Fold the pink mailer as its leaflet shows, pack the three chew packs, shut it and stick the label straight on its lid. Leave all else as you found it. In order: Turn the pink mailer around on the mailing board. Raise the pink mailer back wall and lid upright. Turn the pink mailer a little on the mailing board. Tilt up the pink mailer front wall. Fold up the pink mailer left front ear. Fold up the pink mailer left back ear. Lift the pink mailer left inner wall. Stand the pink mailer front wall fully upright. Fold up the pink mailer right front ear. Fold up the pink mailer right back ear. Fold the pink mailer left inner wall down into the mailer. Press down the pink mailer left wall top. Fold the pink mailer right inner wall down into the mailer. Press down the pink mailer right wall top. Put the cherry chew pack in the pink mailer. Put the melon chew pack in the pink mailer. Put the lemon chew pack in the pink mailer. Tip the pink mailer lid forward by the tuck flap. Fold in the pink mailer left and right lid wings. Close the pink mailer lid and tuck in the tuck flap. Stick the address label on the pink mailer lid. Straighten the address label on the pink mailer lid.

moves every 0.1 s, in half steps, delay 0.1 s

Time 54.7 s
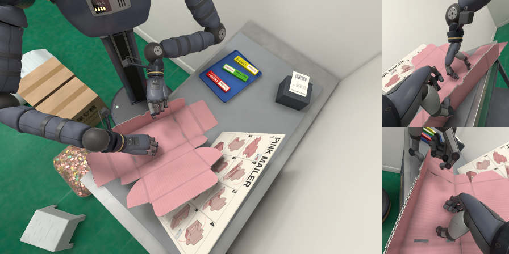C570 R463688292501600499598500519051t515516624i521582625m504581625r488583621l473585609e364638306 L475674321505590457490543590027t516481606i516422608m506456574r490460566l478461559e533657412

L529514448t500501500
L530514449t500502500
L529520451t500503500
L525526456
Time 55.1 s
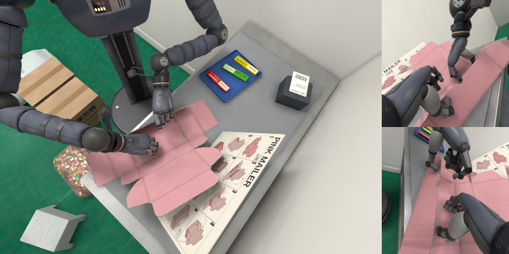C570 R463688292501600499598500519051t515516624i521582625m504581625r488583621l473585609e364638306 L481677311505590458490543590028t517482606i516422608m506456574r490460566l478461559e535655409

L508510488e504496496
L486486526e502500509
L468482552t498502500e493508522
L462496560e487516530
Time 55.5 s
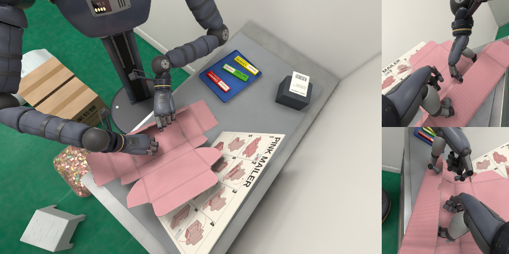C570 R463688292500600499598500519051t515516624i521582625m504581625r488583621l473585609e364638306 L479675315505590457490543590029t516483607i516422608m506456574r490460566l478461559e535656410

L462514557e482518537
L467528553501500501500t499503501i499498502e482518540
L490514543505496506500t500507509i499490514e495506537
L519494534512490513500t500510516i499490516e513492526
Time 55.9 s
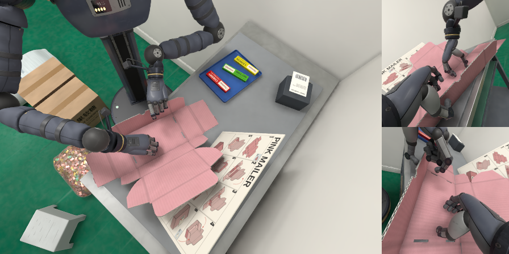C570 R463688292500600499598500519051t515516624i521582625m504581625r488583621l473585609e364638306 L473679327504591459489542590034t515487609i515419613m506456574r490460566l478461559e532659418

L539482527513486518500t502508513i500493511e526482523
L547482526514486519500t500504507i500498504
L551490524516486518500
L555500523516484518500
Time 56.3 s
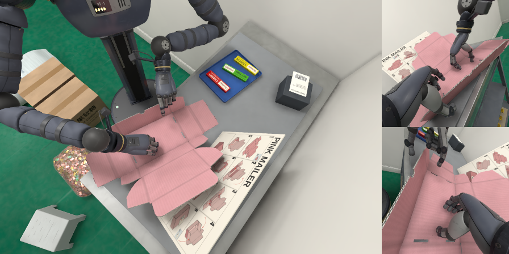C570 R463688292500600499598500519051t515516624i521582625m504581625r488583621l473585609e364638306 L482675333495595468474530592046t515495623i515411624m506456574r490460566l478461559e538654424

L555506523516484518500t500501501
L557508525514486519500
L558510523514486519500t500501500e542450538
L555510523515486516500e540450534
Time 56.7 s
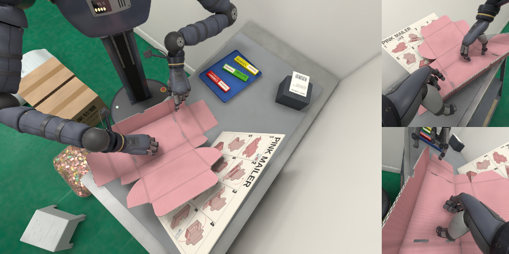C570 R463688292500600499598500519051t515516624i521582625m504581625r488583621l473585609e364638306 L494677340484596477461515591047t515496624i515411624m506456574r490460566l478461559e546645432

L536506514509490510500
L514502504504496504500
hold
hold
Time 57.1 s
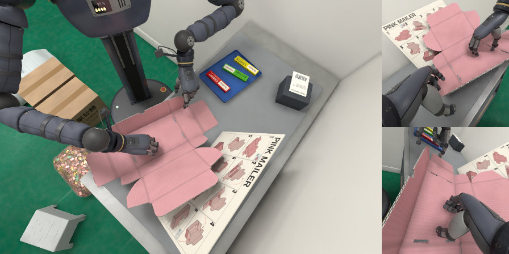C570 R463688292501600499598500519051t515516624i521582625m504581625r488583621l473585609e364638306 L498677342480596480456509589047t515496623i515411624m506456574r490460566l478461559e550641435

hold
hold
hold
L499504496
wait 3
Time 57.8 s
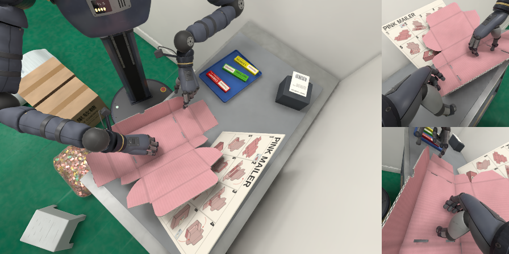C570 R463688292500600499598500519051t515516624i521582625m504581625r488583621l473585609e364638306 L498678342481596480456510589047t515496623i515411624m506456574r490460566l478461559e549641435

L514502474
L529500451
L534500438
L528500438
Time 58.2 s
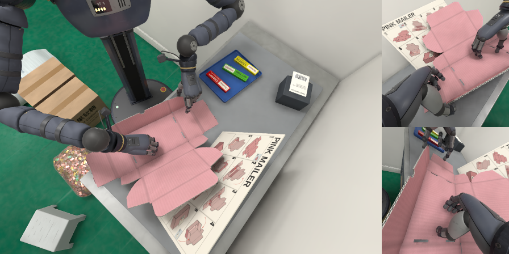C570 R463688292500600499598500519051t515516624i521582625m504581625r488583621l473585609e364638306 L502678334480596481456509590047t515496623i515411624m506456574r490460566l478461559e550642430

L517500434t499500500
L503500434
L486502435t499499500e481520439
L470502441e474524437
